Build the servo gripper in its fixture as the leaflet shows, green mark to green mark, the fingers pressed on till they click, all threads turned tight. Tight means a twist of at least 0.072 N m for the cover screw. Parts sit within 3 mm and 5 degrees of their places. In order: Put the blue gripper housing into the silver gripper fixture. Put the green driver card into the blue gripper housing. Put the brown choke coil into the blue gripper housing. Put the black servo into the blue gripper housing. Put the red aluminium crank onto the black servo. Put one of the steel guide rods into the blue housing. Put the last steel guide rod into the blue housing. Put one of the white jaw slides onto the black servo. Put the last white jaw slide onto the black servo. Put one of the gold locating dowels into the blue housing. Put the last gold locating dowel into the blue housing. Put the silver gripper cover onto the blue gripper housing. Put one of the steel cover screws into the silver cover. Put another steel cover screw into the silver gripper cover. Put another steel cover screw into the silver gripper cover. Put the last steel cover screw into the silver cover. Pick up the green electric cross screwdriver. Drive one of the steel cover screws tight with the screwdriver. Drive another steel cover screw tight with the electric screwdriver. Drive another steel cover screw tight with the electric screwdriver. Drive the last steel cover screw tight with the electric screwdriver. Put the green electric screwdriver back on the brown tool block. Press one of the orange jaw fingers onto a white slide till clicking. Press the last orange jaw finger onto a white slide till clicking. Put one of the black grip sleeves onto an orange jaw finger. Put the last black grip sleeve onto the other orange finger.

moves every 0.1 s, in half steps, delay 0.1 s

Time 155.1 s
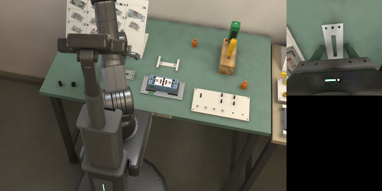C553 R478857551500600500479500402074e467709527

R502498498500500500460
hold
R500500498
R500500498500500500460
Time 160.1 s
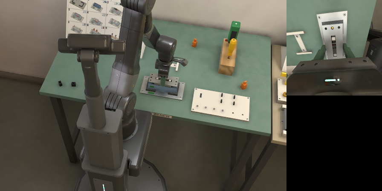C553 R531841529501600500479500402058e500698504

R498500498
R498500498
R500500498
hold
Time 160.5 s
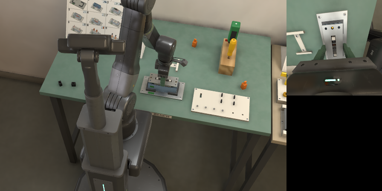C553 R531841529501600500479500402058e500698504

R500500498
R500502500
R498510500
R498514498
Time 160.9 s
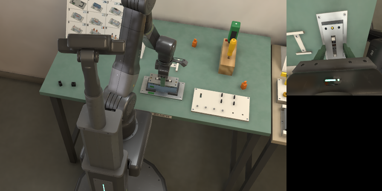C553 R531841529501600500479500402058e501699505

R500510498
hold
hold
hold
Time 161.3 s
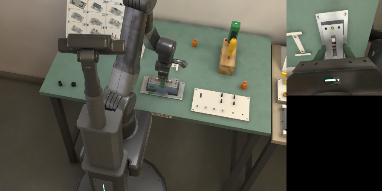C553 R531843528501600500479500402058e502700507

R498500498500500500511
hold
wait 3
R500500500
R500492500
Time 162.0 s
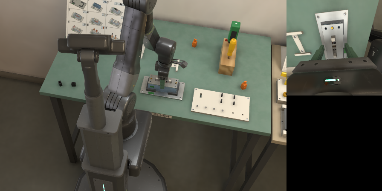C553 R531843528501600500479500402069e502700507

R500476500
R500468498
R498468498
R498478500
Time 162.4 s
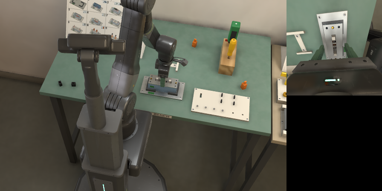C553 R531839528501600500479500402069e499697501

R500490500
hold
hold
R498500498
